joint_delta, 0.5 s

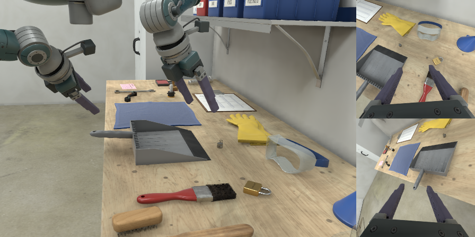R joints 13 46 -76 126 -123 42 7, 82 26 189, -21 75 -63, 72 -32 -61, 61. L joints 71 7 -104 81 59 -102 -26, 343 126 204, 14 53 -83, 96 -27 0, 72. Torso joints 836. Camera 680 -494 399, -51 80 -32, 84 55 3

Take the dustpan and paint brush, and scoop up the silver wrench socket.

R006269696426064332610500 L445331369318361619331500 T501
